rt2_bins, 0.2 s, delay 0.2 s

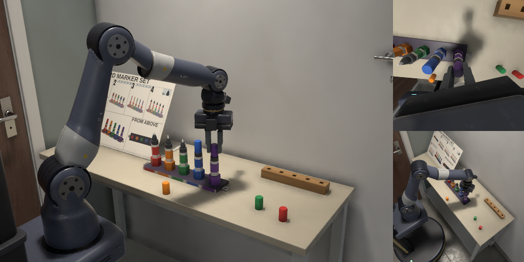R 497 -171 131, 0 0 -100, 39 -92 0, 22. Base. Camera -559 -887 693, 75 55 -37, 59 -81 -3

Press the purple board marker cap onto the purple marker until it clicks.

0 128 128 128 128 128 128 254 128 128 128
